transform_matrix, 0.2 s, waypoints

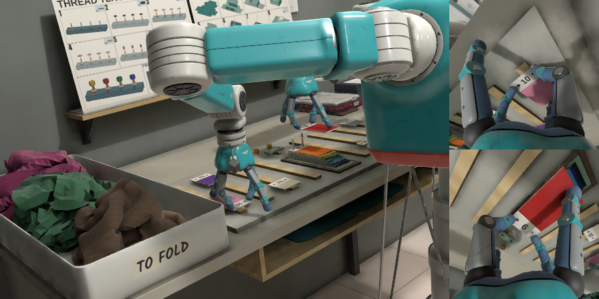R 421 -87 107, 0 -1 -100, 19 98 -1, 42, tips 0 -28 123, 82 0 120, 0 27 123, -78 0 121. L 376 272 33, 0 0 -100, 11 99 0, 42, tips 0 27 122, 77 0 121, 0 -29 122, -81 0 120. Base. Camera -318 1101 456, 63 -73 -27, -77 -62 -13
right matrix: -0.982 0.190 -0.003 0.421 0.190 0.982 -0.008 -0.087 0.001 -0.009 -1.000 0.107; gripper: 0.042; thumb: 0.000 -0.028 0.123; index: 0.082 0.000 0.120; middle: 0.000 0.027 0.123; ring: -0.078 0.000 0.121
left matrix: -0.994 0.108 0.003 0.376 0.108 0.994 -0.004 0.272 -0.003 -0.004 -1.000 0.033; gripper: 0.042; thumb: 0.000 0.027 0.122; index: 0.077 0.000 0.121; middle: 0.000 -0.029 0.122; ring: -0.081 0.000 0.120
base: 0.000 0.000 0.000

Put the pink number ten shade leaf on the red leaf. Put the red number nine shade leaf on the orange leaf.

right matrix: -0.982 0.190 0.001 0.437 0.190 0.982 -0.007 -0.068 -0.003 -0.007 -1.000 0.098; gripper: 0.027; thumb: 0.000 -0.015 0.118; index: 0.085 0.000 0.118; middle: 0.000 0.008 0.115; ring: -0.075 0.000 0.122
left matrix: -0.994 0.108 0.003 0.376 0.108 0.994 -0.003 0.273 -0.003 -0.003 -1.000 0.031; gripper: 0.027; thumb: 0.000 0.016 0.118; index: 0.076 0.000 0.122; middle: 0.000 -0.011 0.116; ring: -0.085 0.000 0.117
